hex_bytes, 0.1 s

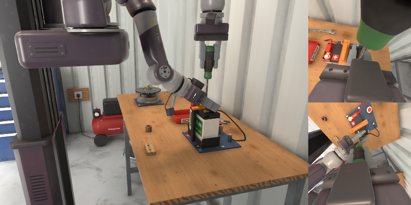R 172 98 691, 0 100 1, 100 0 -7, 30. L 197 240 697, 82 54 21, 24 1 -97, 21. Base. Camera 395, 0 31 95, 100 1 0

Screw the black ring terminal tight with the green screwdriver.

7F78028007FB7FAA85FFF800800800800800800C66800800800
